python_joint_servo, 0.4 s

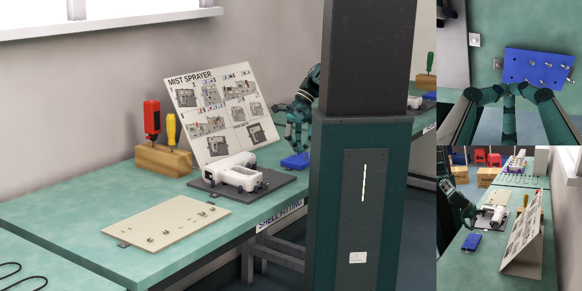R joints 0 -12 99 37 -102 70, 275 64 75, 0 0 -100, 39 -92 0, 0, tips 0 -8 152, 7 4 152, -7 4 152. Torso joints 820. Base. Camera -1553 505 674, 95 -9 -30, -10 -100 0
arm.servo_j([0.001, -0.212, 1.735, 0.649, -1.788, 1.230])
arm.gripper.move(0.000)
arm.move_thumb(0.000, -0.008, 0.152)
arm.move_index(0.007, 0.004, 0.152)
arm.move_middle(-0.007, 0.004, 0.152)
torso.move(0.820)
base.move(0.000, 0.000, 0.000)

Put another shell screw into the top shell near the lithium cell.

arm.servo_j([-0.430, -0.361, 1.921, 0.675, -1.570, 1.621])
arm.move_thumb(0.000, -0.005, 0.150)
arm.move_index(0.002, 0.001, 0.149)
arm.move_middle(-0.001, 0.000, 0.149)
